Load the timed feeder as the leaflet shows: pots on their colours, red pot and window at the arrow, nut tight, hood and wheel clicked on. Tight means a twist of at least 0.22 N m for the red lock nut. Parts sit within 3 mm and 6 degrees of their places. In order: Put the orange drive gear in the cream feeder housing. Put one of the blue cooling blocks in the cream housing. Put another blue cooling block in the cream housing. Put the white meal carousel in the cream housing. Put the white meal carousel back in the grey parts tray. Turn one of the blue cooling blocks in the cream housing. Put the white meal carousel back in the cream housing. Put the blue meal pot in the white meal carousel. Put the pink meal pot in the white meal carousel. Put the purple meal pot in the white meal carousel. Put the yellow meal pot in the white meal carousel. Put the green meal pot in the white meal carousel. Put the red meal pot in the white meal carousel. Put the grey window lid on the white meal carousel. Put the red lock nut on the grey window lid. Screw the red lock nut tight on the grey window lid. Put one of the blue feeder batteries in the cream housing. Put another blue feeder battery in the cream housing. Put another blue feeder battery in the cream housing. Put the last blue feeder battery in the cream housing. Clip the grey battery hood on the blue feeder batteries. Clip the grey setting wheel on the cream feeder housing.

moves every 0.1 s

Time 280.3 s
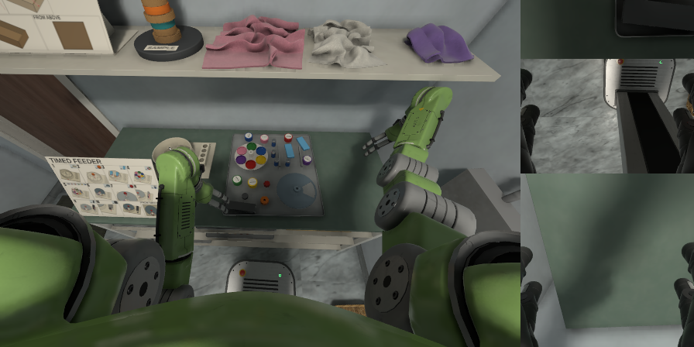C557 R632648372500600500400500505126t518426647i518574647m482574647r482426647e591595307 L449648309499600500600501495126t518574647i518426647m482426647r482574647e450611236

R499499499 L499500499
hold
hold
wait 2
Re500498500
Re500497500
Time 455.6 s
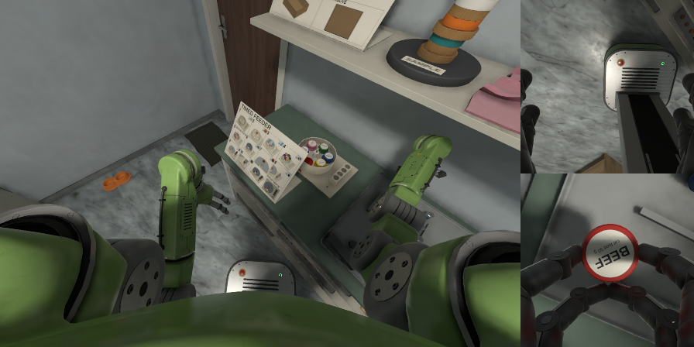C558 R655670339525596490464500407043t519473647i518532647m482506641r482495640e589613287 L450651309500600499600500495126t518574647i518426647m482426647r482574647e451614236

B539539500
B533533500
B525525501
B515515501
B506505500
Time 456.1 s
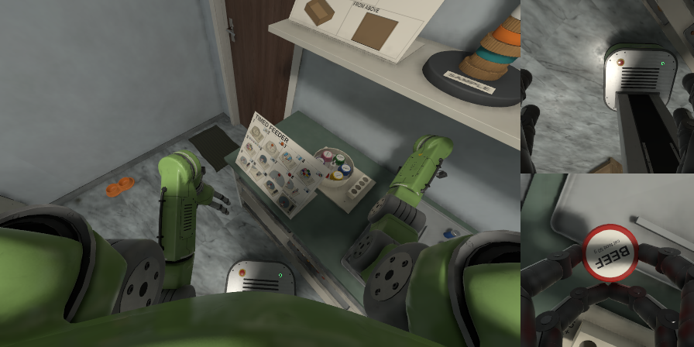C558 R656670338525596490464500407043t519473647i518532647m482506641r482495640e590614285 L450651308500600499600500495126t518574647i518426647m482426647r482574647e451614234

hold
hold
hold
hold
hold
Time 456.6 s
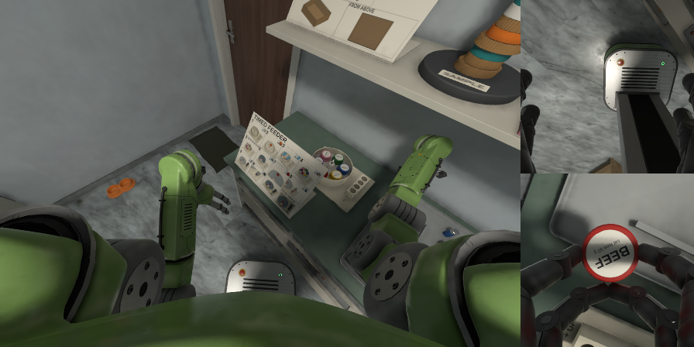C557 R655671339524597490464500407043t519473647i518532647m482506641r482495640e588614288 L449650309499600500600501495126t518574647i518426647m482426647r482574647e449614237

hold
hold
hold
hold
R492498502500506500500
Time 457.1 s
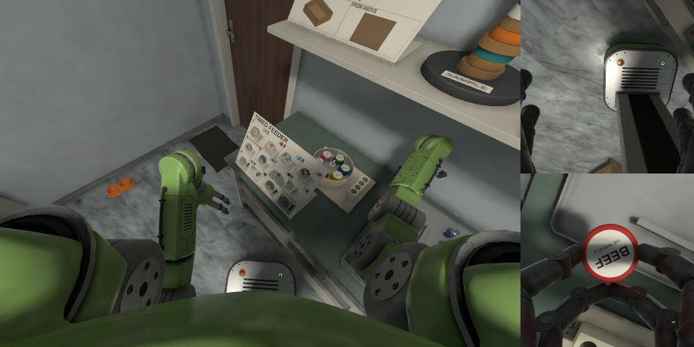C557 R655670339525596490464500407043t519473647i518532647m482506641r482495640e588614287 L449650309499600500600501495126t518574647i518426647m482426647r482574647e450614236

R483497506500512500500
R474496510500519500500
R468495513500525500500
R462495515500530500500
R458495516500533500500
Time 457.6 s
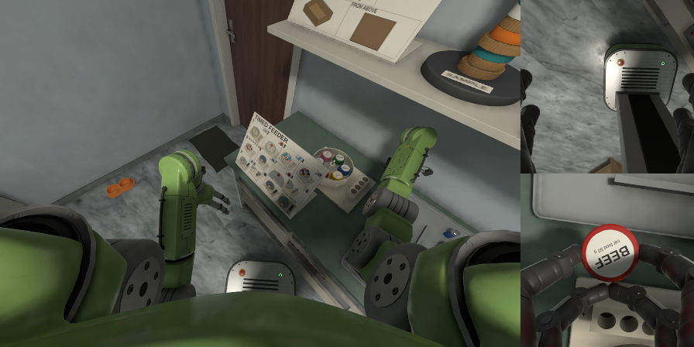C557 R642669344520596482433500426043t519473647i518532647m482506641r482495640e585612292 L449651309499600500600501495126t518574647i518426647m482426647r482574647e450614236

R456495516500534500500
R455493517500535500500
R455494517500535501500
R455494517500535501500
R455494517500535501500
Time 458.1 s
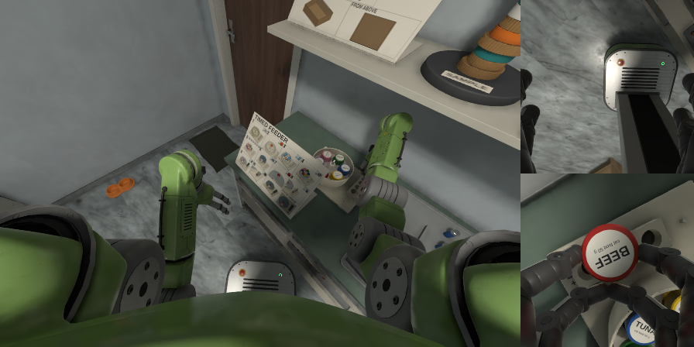C557 R619667353506596474402500478043t519473647i518532647m482506641r482495640e579608300 L449651309499600500600501495126t518574647i518426647m482426647r482574647e450614236

R454494517500535500500
R454494516500535501500
R455494516501534501500
R455494516501534501500
R455495516500534500500
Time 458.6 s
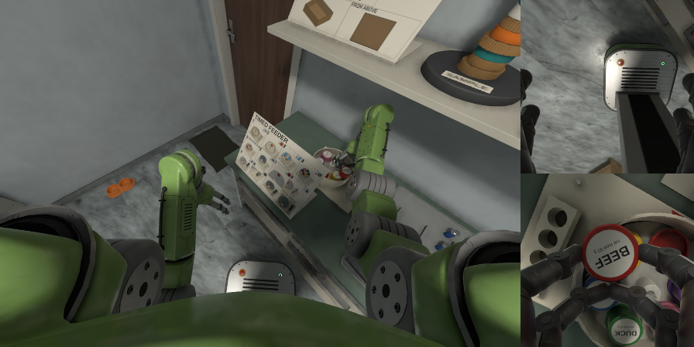C557 R595665362490597476408500539043t519473647i518532647m482506641r482495640e573608305 L449651309499600500600501495126t518574647i518426647m482426647r482574647e450614236

R459497515500532500500
R464502512500527501500
R473508509501520501500
R483511505501514500500
R491509502
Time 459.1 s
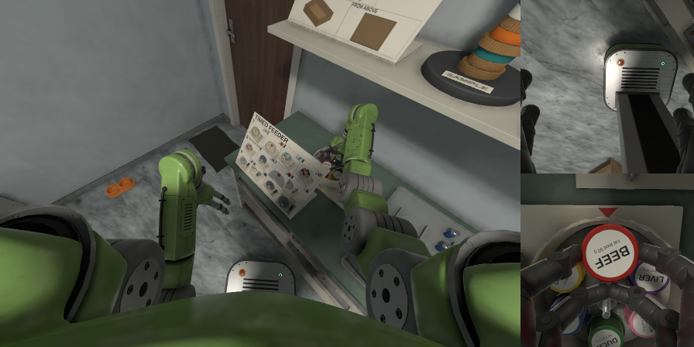C557 R579667368481597482433500574043t519473647i518532647m482506641r482495640e568612305 L449651309499600500600501495126t518574647i518426647m482426647r482574647e450614236

R497503500500503501500
hold
hold
R503506497504499496500
R506513495508499492500
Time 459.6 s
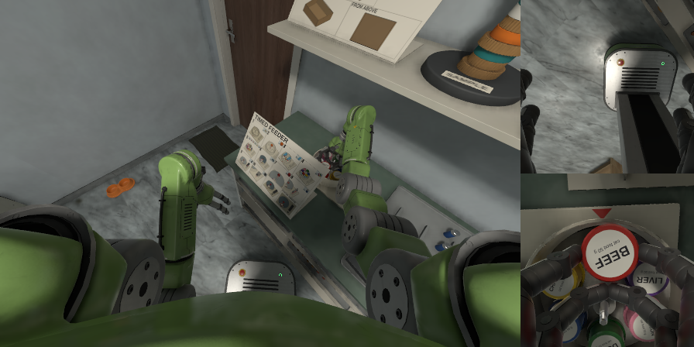C557 R579669368482597484435500576043t519473647i518532647m482506641r482495640e568614304 L449651309499600500600501495126t518574647i518426647m482426647r482574647e450614236

R504518494508499492500
R502516496506499494500
R501513498503500496500
R500508499
R499504499
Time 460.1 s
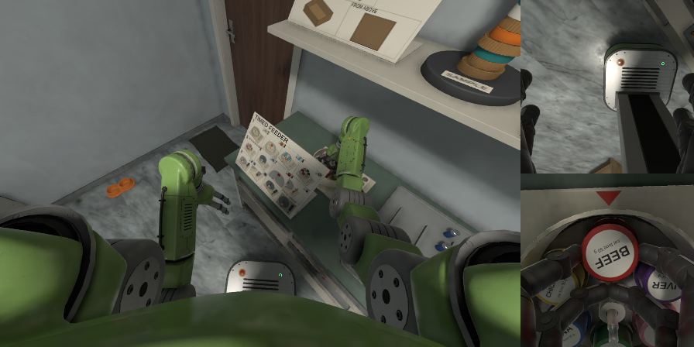C557 R581677368491599493434500575043t519473647i518532647m482506641r482495640e565622298 L449651309499600500600501495126t518574647i518426647m482426647r482574647e450614236

R498502498
R499502498498500503500
R500502499496500505500
R502503501494500507500
R503504501494500507500
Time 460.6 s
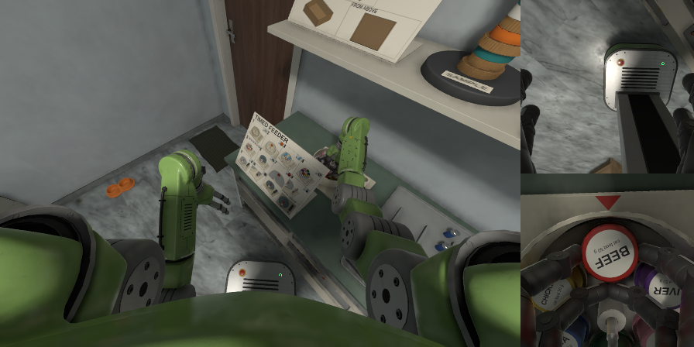C557 R580679368485598488434500575043t519473647i518532647m482506641r482495640e567618302 L449651309499600500600501495126t518574647i518426647m482426647r482574647e450614236

R502502501496500505500
R500501499
hold
hold
Rt500484500i500511500m500499500r500501500
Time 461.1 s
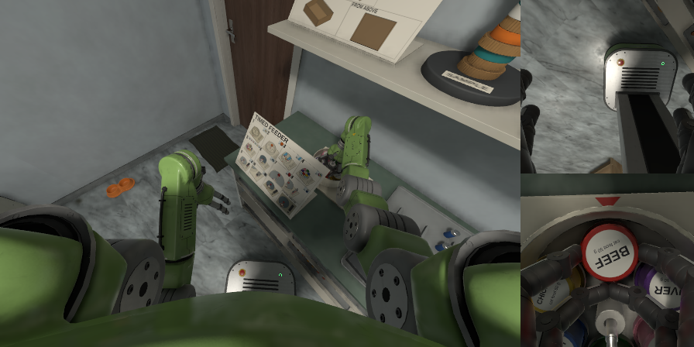C557 R581679368481597484434500575043t519473647i518532647m482506641r482496640e569614304 L449651309499600500600501495126t518574647i518426647m482426647r482574647e450614236

Rt500483500i500512501r500500501
Rt500481500i500513501m500499500r500500499
Rt500489499i500509500m500498499r500500499
Rt500499499i500500499
Rt500504500i500496499
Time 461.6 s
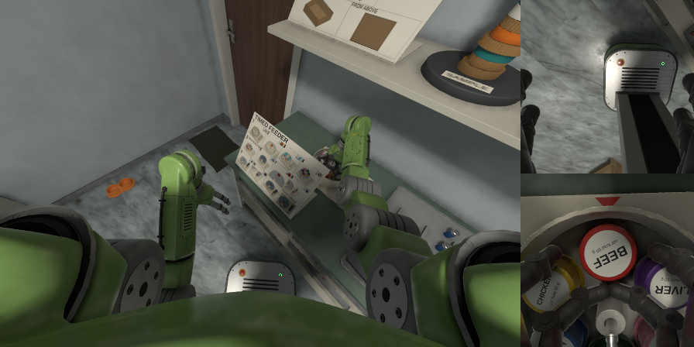C557 R581679368481597484434500575074t519454646i518544647m482508642r482496640e569614304 L449651309499600500600501495126t518574647i518426647m482426647r482574647e450614236

Ri500494499
Rt500503500
Ri500499500
Rt500501500i500501500
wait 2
R500491498r500501500
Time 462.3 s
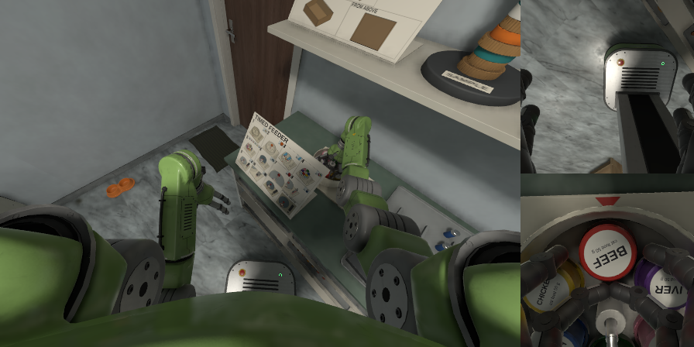C557 R581679368481597484434500575065t519459646i518539646m482508642r482496640e569614304 L449651309499600500600501495126t518574647i518426647m482426647r482574647e450614236

R500481497
R503470493500499500500m500498499
R508468485500498500500i500501500r500501499
R516479472501497499500
R523493459501496499500
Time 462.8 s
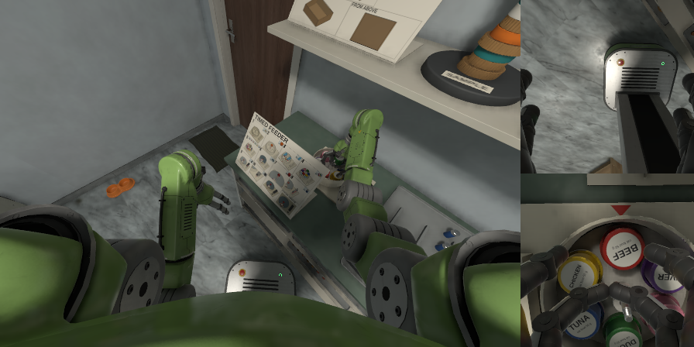C557 R584668362482597485432499574066t519459646i518540646m482508642r482494641e570617299 L449651309499600500600501495126t518574647i518426647m482426647r482574647e450614236

R527502452500496499500i500501500
R529503451500496498500
R529504450501497498500
R528504450501498498500
R528505451500498498500
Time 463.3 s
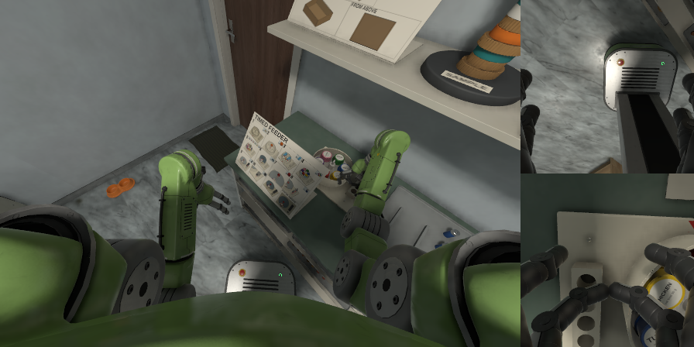C557 R599669338486598487428499570066t519459646i518541646m482508642r482494641e570623280 L449651309499600500600501495126t518574647i518426647m482426647r482574647e450614236

R529505451500499498500
R529505451501500498500
R529504451501500498500
R528504451501501498500
R528504451501501498500
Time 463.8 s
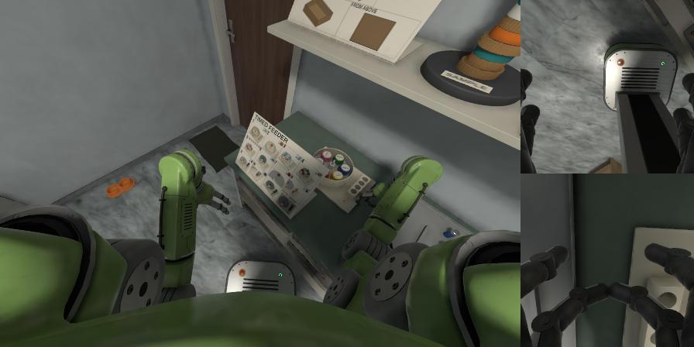C557 R614672313489599490428499570066t519459646i518541646m482508642r482494641e569626265 L449651309499600500600501495126t518574647i518426647m482426647r482574647e450614237

R528505451501502498500
R529504451501502498500
R529504451501503498500
R529504451500503498500
R528505451500503497500
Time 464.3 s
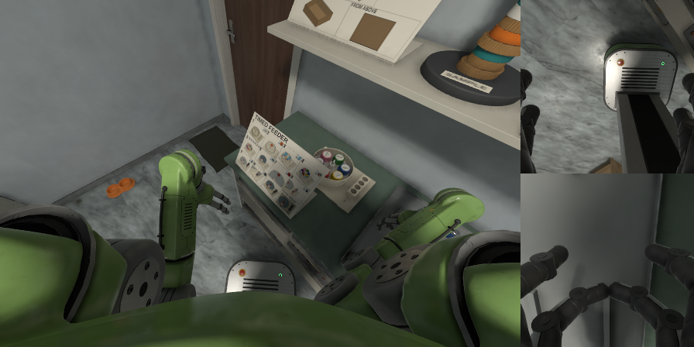C557 R629674289491599493431499573066t519459646i518541646m482508642r482494641e570628255 L449651309499600500600501495126t518574647i518426647m482426647r482574647e450614237

R528505451501502497500
R528504451501502498500
R528504451501502498500
R528504452501502497500
R528504452501501497500
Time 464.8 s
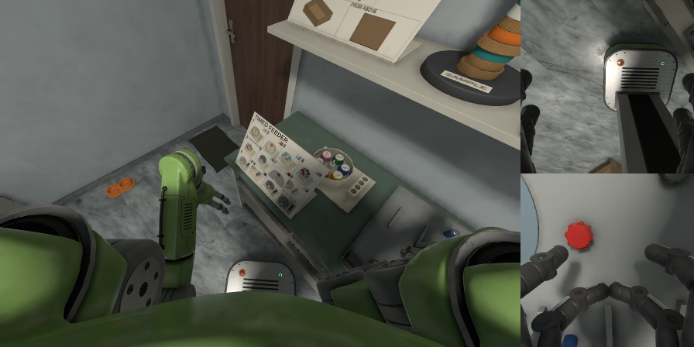C557 R644677264494600496434499575066t519459646i518541646m482508642r482494641e574630249 L449651309499600500600501495126t518574647i518426647m482426647r482574647e450614237

R528503451501500497500
R528504452
R528504452501499497500
R527503453501499497500
R525503457501498497500
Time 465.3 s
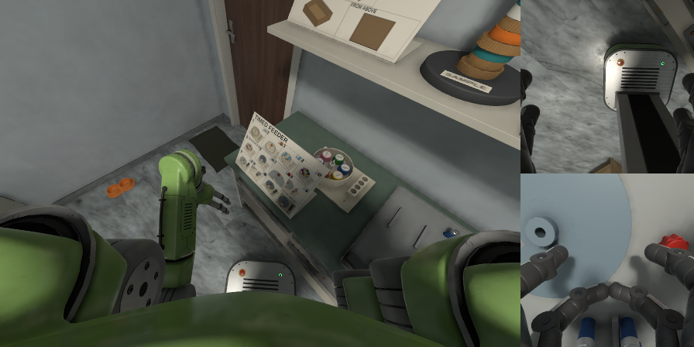C557 R658680240497600499434499575066t519459646i518541646m482508642r482494641e584628242 L449651309499600500600501495126t518574647i518426647m482426647r482574647e450614237

R522503462
R517505470500498498500
R512506479500498498500
R506504489
hold
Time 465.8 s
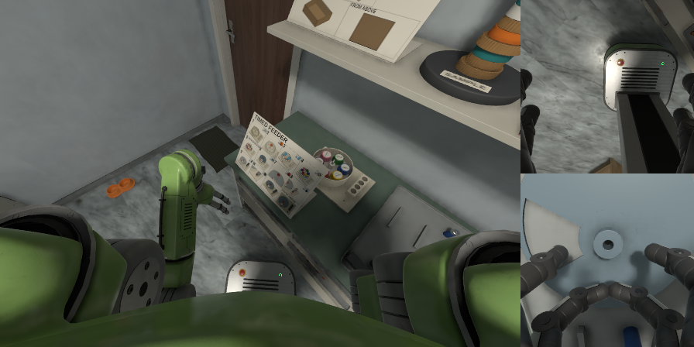C557 R667682226499600500431499573066t519459646i518541646m482508642r482494641e591626237 L449650309499600500600501495126t518574647i518426647m482426647r482574647e450614237

hold
hold
hold
hold
R499500501
hold
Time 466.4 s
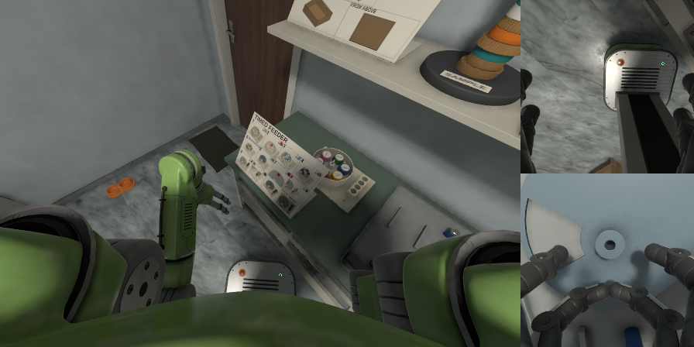C557 R667682226500600500431500573066t519459646i518541646m482508642r482494641e591626237 L449651309499600500600501495126t518574647i518426647m482426647r482574647e450614237

hold
hold
R499505501t500506500i500495500m500523505r500475506
R499511502t500510500
R498514502500499500500t500505500i500495500
R498513501t500505500i500495500
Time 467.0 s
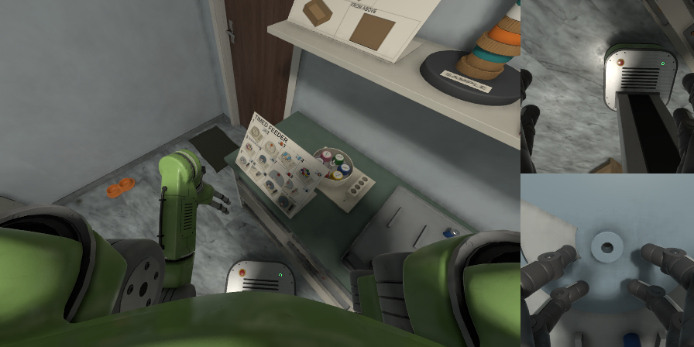C557 R667686227500600500431500572054t519466647i518536646m482528647r482472646e590627237 L449651309499600500600501495126t518574647i518426647m482426647r482574647e450614237

R499510500i500495500
R499507500t500502500i500498500m500498500r500501500
R499503500i500497500m500501500r500499500
Ri500498500m500501500
hold
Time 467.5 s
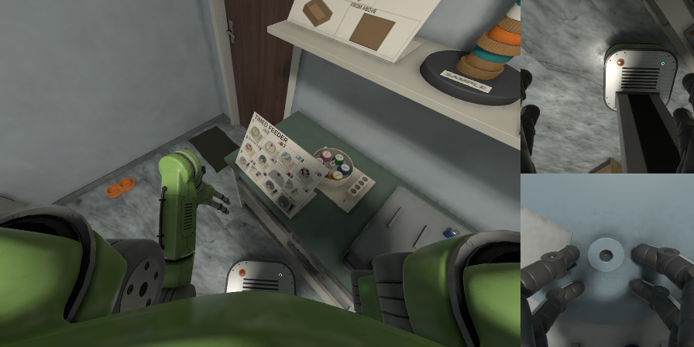C557 R666690227500600500431500572047t519469647i518531647m482531647r482469646e590628237 L449651309499600500600501495126t518574647i518426647m482426647r482574647e450614237

hold
Rt500506500i500495500m500494500r500506500
R499500500t500511500i500489500m500488500r500511500
Rt500512500i500488500m500488500r500512500
Rt500512500i500488500m500488500r500512500
Rt500501500i500499500m500495500r500506500
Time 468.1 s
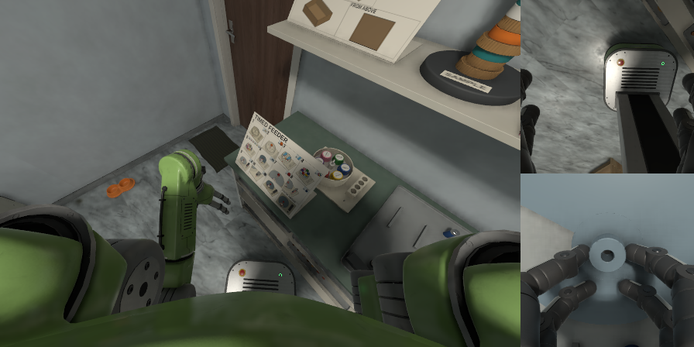C557 R667690227500600500431500572028t519479648i518523648m482517647r482483647e590628237 L449651309499600500600501495126t518574647i518426647m482426647r482574647e450614237

Rt500510496i500484494m500487495r500512495
R499499500t500521490i500469485m500475486r500524487
R499492502500501500500t500528486i500460478m500468480r500531481
R497483505500502500500t500525488i500464482m500481489r500519489
R492478515500505500500t499520492i500471488m500488495r500512495
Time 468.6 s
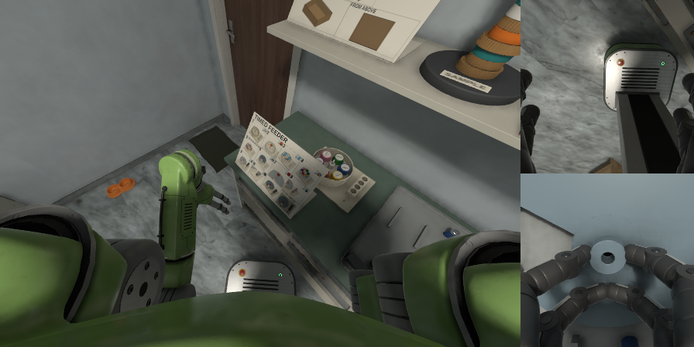C557 R666686229500600500432500574024t519481646i518521646m482505641r482494641e589628238 L449650309499600500600501495126t518574647i518426647m482426647r482574647e449614237

R485477526501509500500t499515495i500477492m500494498r500506498
R480478538500513500500t500518493i500473489m500490495r500510496
R476480545500515500500t500521492i500468486m500486493r500514493
R474483549500516501500t500524489i500465483m500482490r500518490
R474485550501516501500t500526487i500462480m500479487r500521487
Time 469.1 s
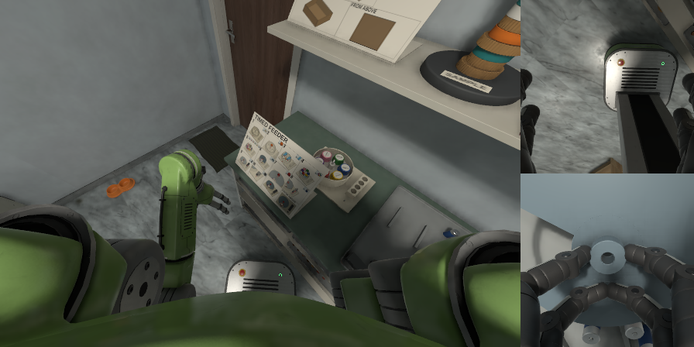C557 R655676249501600499452501588024t518481646i518521647m482505642r482494642e580630244 L449651309499600500600501495126t518574647i518426647m482426647r482574647e450614237

R474488551501516501500t500529486i500459477m500476485r500524485
R473490552501515501500
R473491552500515501500t500528486
R472492552500514501500
R472492551501514501500
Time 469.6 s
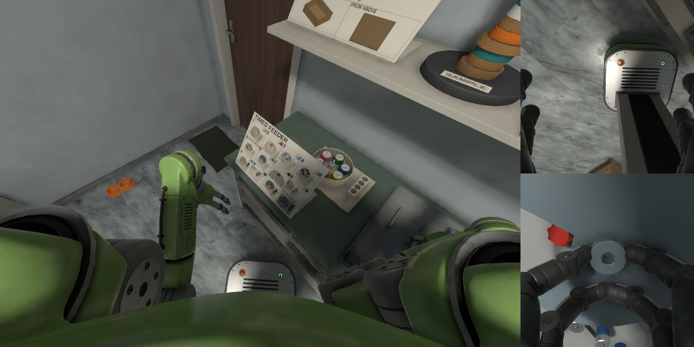C557 R641671276500600499476501597024t519481646i518521647m482504641r482495642e573631251 L449651309499600500600501495126t518574647i518426647m482426647r482574647e450614237

R473492552501514500500e493497512
R473492552501514500500
R473492551501513501500
R473492550501513501500
R473491551501514500500
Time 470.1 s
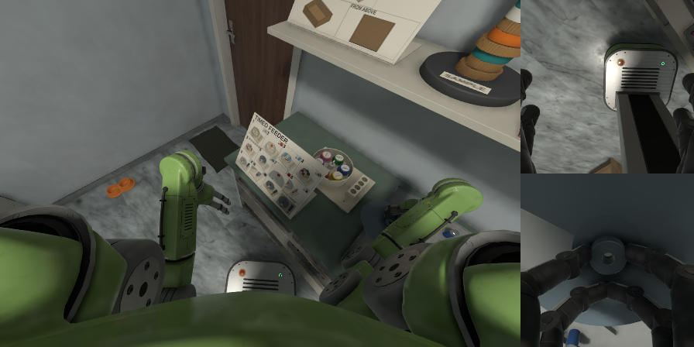C557 R628668302500600499500501600024t519481646i518521647m482504641r482495642e570631258 L449651309499600500600501495126t518574647i518426647m482426647r482574647e450615237

R473491552501515500500
R473491551501515501500
R473491551501515501500
R473491550501515500500
R473491551501516500500
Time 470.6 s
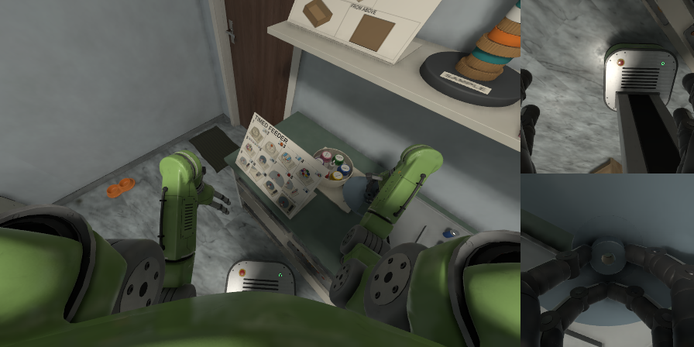C557 R614664329500600499527501596024t519481646i518521647m482504641r482495642e571630270 L449651309499600500600501495126t518574647i518426647m482426647r482574647e450615237

R473491550501517500500
R473491550501518500500
R473491550501518500500
R473493550501519500500
R474496550501519500500
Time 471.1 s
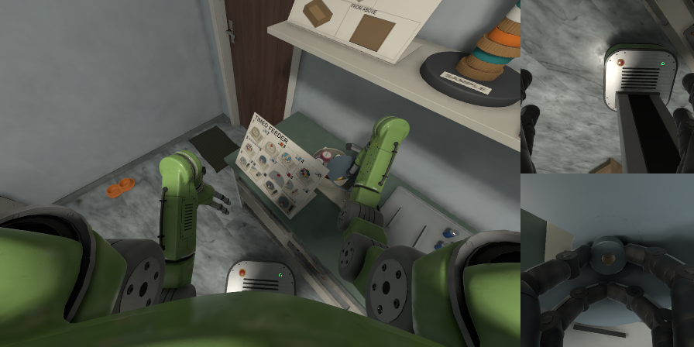C557 R600661355500600498557501582024t519481646i518521647m482504641r482495642e570625288 L449651309499600500600501495126t518574647i518426647m482426647r482574647e450615236

R476497546502518500500
R479498540502517500500
R483501531502514500500
R487504522502510500500
R493503511
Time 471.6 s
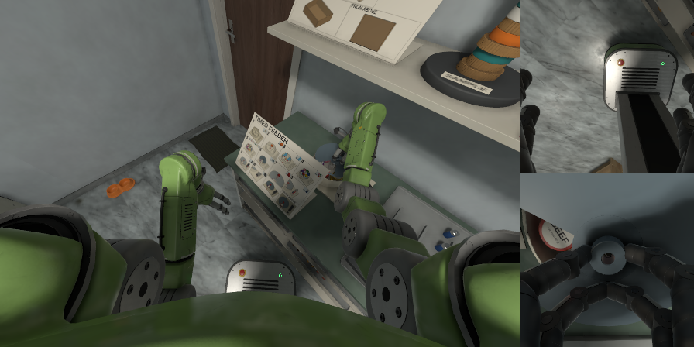C557 R591663372500600499575500566024t519481646i518521647m482504641r482495642e568618301 L449651309499600500600501495126t518574647i518426647m482426647r482574647e450615236

R498500503501502500500
hold
R501499499501500500500
hold
hold
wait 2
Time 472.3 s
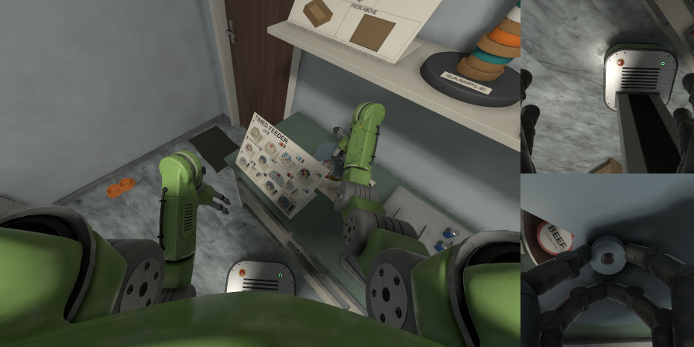C557 R592663373500600500575500566024t519481646i518521646m482504641r482495642e568618301 L449651309499600500600501495126t518574647i518426647m482426647r482574647e450615236

R500498498
hold
R500498498
hold
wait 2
R498500499
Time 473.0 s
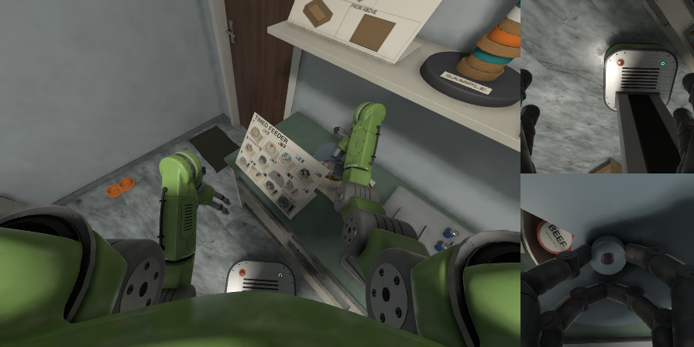C557 R592663372500600500575500566024t519481646i518521647m482504641r482495642e568618301 L449651309499600500600501495126t518574647i518426647m482426647r482574647e450615236

R497502499500499499500
R497503498
R498503498
R499505499
R499507499
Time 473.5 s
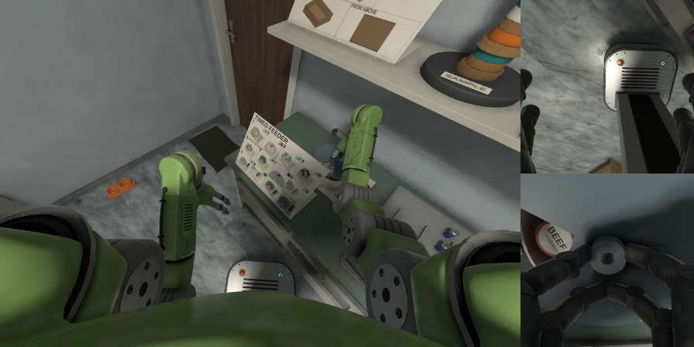C557 R591665372501600500575499566024t519481646i518521646m482504641r482495642e567619301 L449651309499600500600501495126t518574647i518426647m482426647r482574647e450615236

R499508499
R499508499
R499505499
hold
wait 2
R500498500
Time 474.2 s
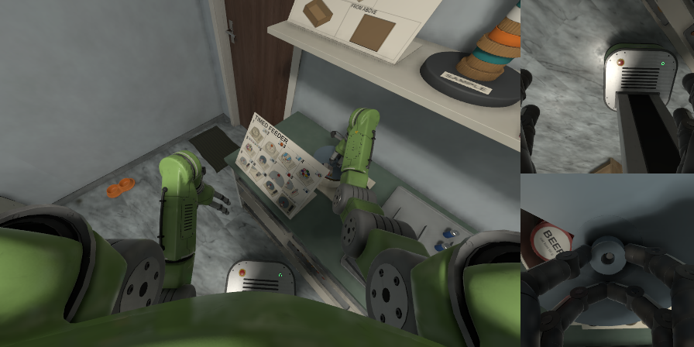C557 R591668372501600500575499566024t519481646i518521647m482504641r482495642e567620300 L449651309499600500600501495126t518574647i518426647m482426647r482574647e450615236

R500499501
R500502500
R500505499
R500507499
R500507499
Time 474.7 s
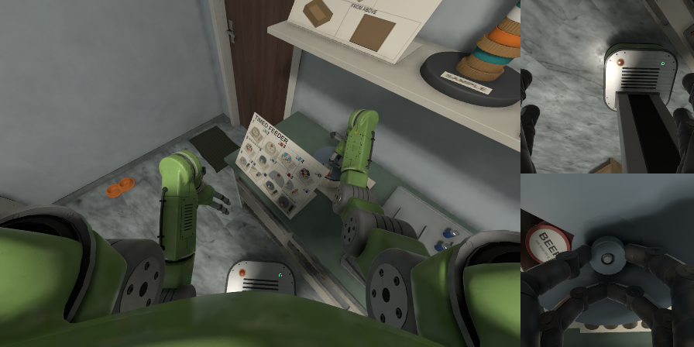C557 R591670373501600500575499566024t519481646i518521646m482504641r482495642e567620300 L449651309499600500600501495126t518574647i518426647m482426647r482574647e450615236

R499506499
R499505499
hold
hold
hold
R500499499t500521491i500467484m500482490r500518490
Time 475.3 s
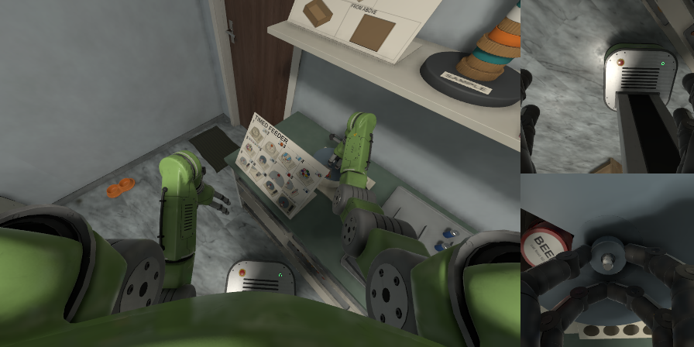C557 R591673373501600500575499566024t519481646i518521647m482505642r482494642e567620300 L449651309499600500600501495126t518574647i518426647m482426647r482574647e450615236

Rt500507497i500488496m500493497r500507497
Rt500499500i500501500m500501500r500499500
Rt500499500i500501500
Rt500499500i500501500m500501500r500499500
Rt500499500i500501500m500502500r500498500
Rt500495500i500505500m500508501r500492501
Rt500489500i500511500m500519503r500482503
Rt500491500i500508500m500519504r500482504
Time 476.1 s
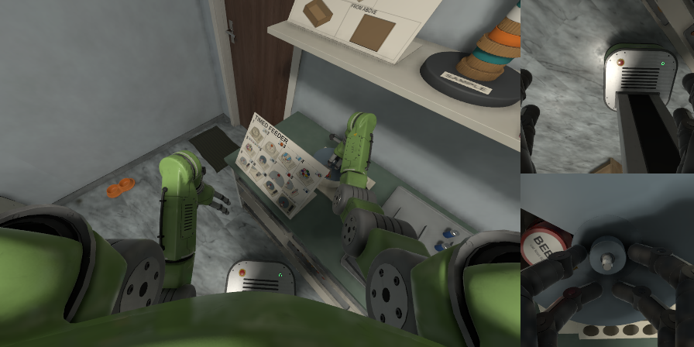C557 R591673373501600500575499566040t519473647i518528647m482515644r482484644e567620300 L449651309499600500600501495126t518574647i518426647m482426647r482574647e450615236

Rt500496500m500515503r500486503
Ri500500499m500508501r500492501
Ri500499500
R499497499i500499500m500502500r500498500
R500490498500498500500
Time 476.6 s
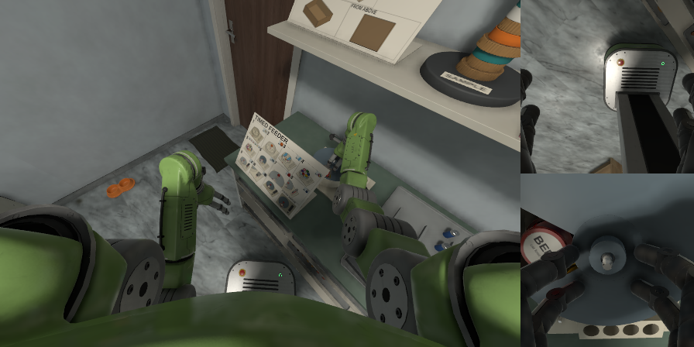C557 R591673373501600500575499566047t519469647i518532647m482530646r482470646e567620300 L449651309499600500600501495126t518574647i518426647m482426647r482574647e450615236

R501483495500496500500m500501500
R505481486500488500500
R508485477500480500500
R512493470500472500500
R513500465499468500500
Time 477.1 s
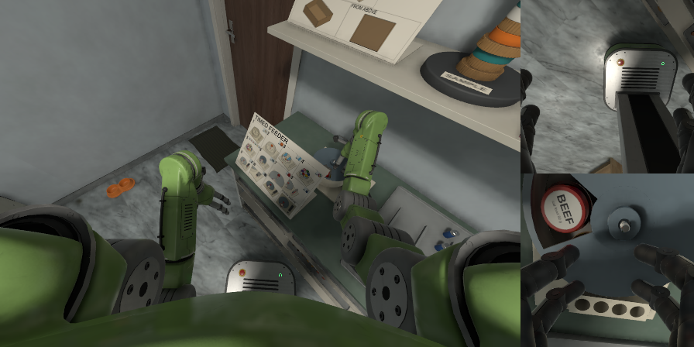C557 R594666365501600501555498584047t519469647i518531647m482531646r482470646e568624294 L449651309499600500600501495126t518574647i518426647m482426647r482574647e450615236

R515505463499466500500
R515506463499465500500
R515506462499465500500
R515506462499465500500
R515506461499465500500
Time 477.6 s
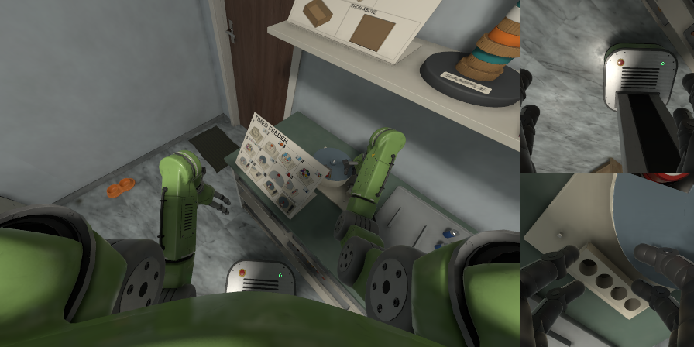C557 R602668347500600502496498600047t519469647i518531647m482531646r482470646e568631281 L449651309499600500600501495126t518574647i518426647m482426647r482574647e450615236

R515507461499465500500
R515506461499465500500
R515506461499465500500
R516506460499466500500
R516506460499466499500
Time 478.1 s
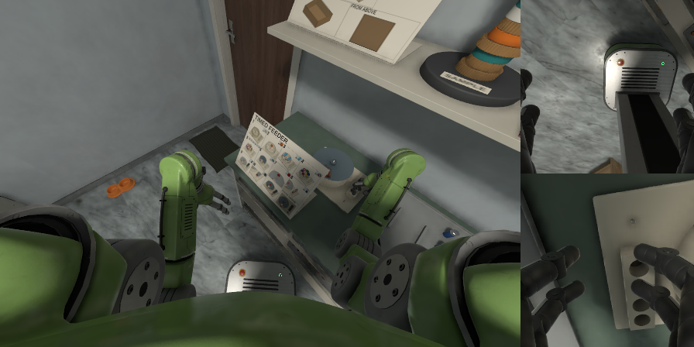C557 R610672327499600501439499579047t519469647i518531647m482531646r482470646e567635268 L449651309499600500600501495126t518574647i518426647m482426647r482574647e450615237

R516506460499465499500
R515506459499465500500
R516506458499466500500
R516505458500466500500
R517505457500465499500
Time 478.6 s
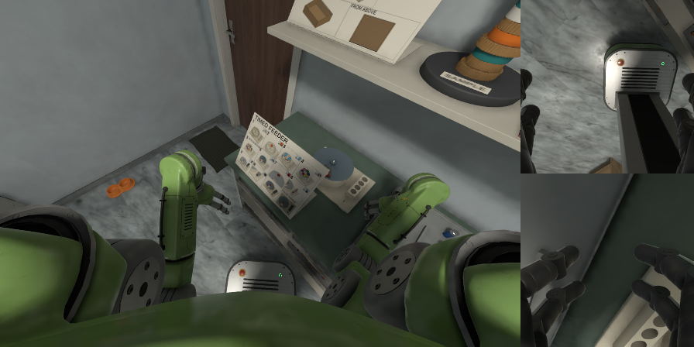C557 R619675306499600501404499529047t519469647i518531647m482531646r482470646e565635257 L449651309499600500600501495126t518574647i518426647m482426647r482574647e450615237

R517506457499465499500
R517506456499465499500
R517506456499465500500
R517505456500465500500
R517505456500466499500
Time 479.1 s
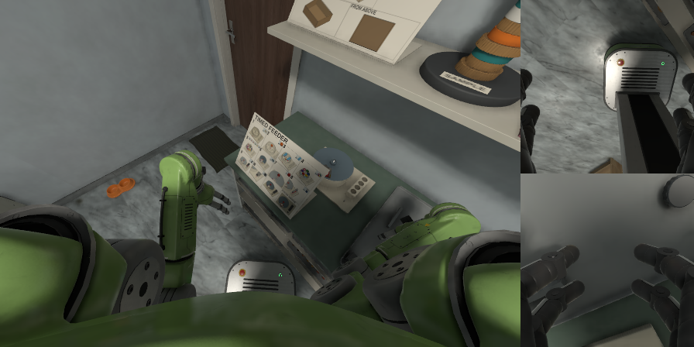C557 R628678284499600501405499468047t519469647i518531647m482531646r482470646e562634250 L449651309499600500600501495126t518574647i518426647m482426647r482574647e450615237

R517505456499466499500
R517506457499466499500
R516505460499469499500
R514505465500472499500
R510506472500478499500
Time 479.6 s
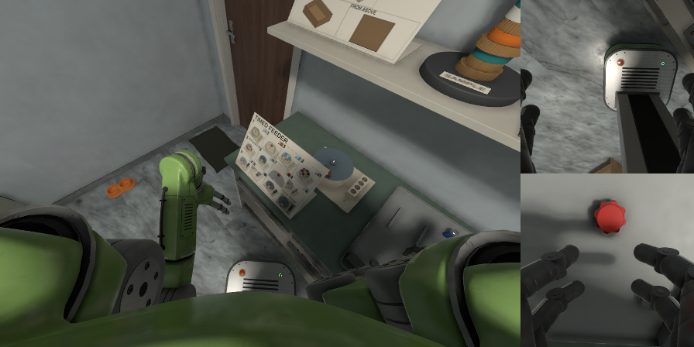C557 R637681263499600500438500422047t519469647i518531647m482531646r482470646e563632246 L449651309499600500600501495126t518574647i518426647m482426647r482574647e450615237

R507507480499484499500
R504504490499492499500
R501501497
R499500499500500500500
hold
